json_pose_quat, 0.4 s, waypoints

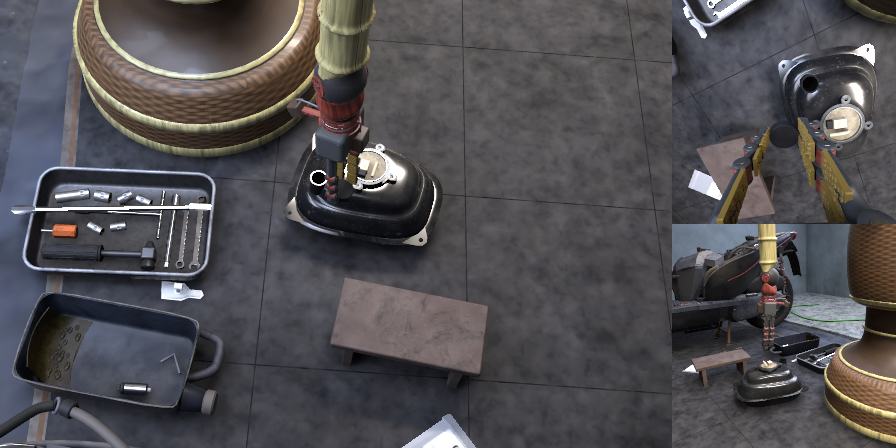R 443 310 231, 8 5 -100, -93 36 -6, 41. Camera 1262 286 1579, -48 1 -88, -6 100 5
{"arm": {"position": [0.443, 0.310, 0.231], "rotation": [0.047, -0.564, 0.825, -0.001], "gripper": 0.041}}

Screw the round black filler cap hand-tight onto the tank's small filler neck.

{"arm": {"position": [0.395, 0.296, 0.227], "rotation": [0.019, -0.679, 0.734, -0.001], "gripper": 0.036}}
